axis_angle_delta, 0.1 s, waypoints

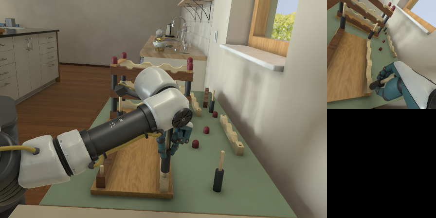R 509 -366 132, 0 2 -100, 87 50 1, 16, tips 15 31 124, 24 62 126, 6 62 125, -10 38 58, -21 39 52. Base. Camera 173 -880 455, 50 81 -32, 86 -50 7

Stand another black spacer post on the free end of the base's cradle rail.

position: 0.0 0.1 -1.5; rotation: -0.97 0.19 -0.17 0.2; gripper: 0.2; thumb: 0.2 1.4 -0.4; index: -0.1 -0.8 -0.3; middle: 0.0 -0.4 -0.1; ring: 0.0 0.0 0.0; little: 0.1 0.0 0.1
base: 0.0 0.0 0.0
